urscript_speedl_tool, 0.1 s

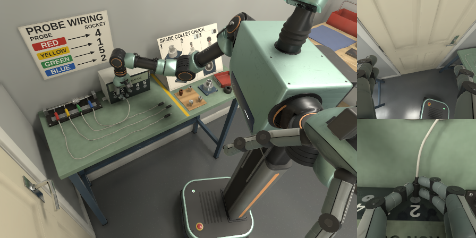R -241 828 865, 1 100 0, -79 0 -62, 7, tips 0 -13 145, 12 11 146, -12 11 146. L 124 269 110, -68 68 -27, -34 2 94, 126, tips 0 75 145, 12 -74 147, -12 -74 147. Base. Camera 883, 5 76 65, 100 -6 0

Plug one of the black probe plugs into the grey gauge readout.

speedl(in_tool([0.000, 0.000, 0.000, 0.00, 0.00, 0.00]), a=5) # right
rq_move(255) # right
set_thumb([0.000, 0.020, -0.020]) # right
set_index([0.000, -0.020, -0.010]) # right
set_middle([0.000, -0.021, -0.010]) # right
speedl(in_tool([0.000, 0.000, 0.000, 0.00, 0.00, 0.00]), a=5) # left
rq_move(0) # left
set_thumb([0.000, 0.000, 0.000]) # left
set_index([0.000, 0.000, 0.000]) # left
set_middle([0.000, 0.000, 0.000]) # left
set_base([0.000, 0.000, 0.00])
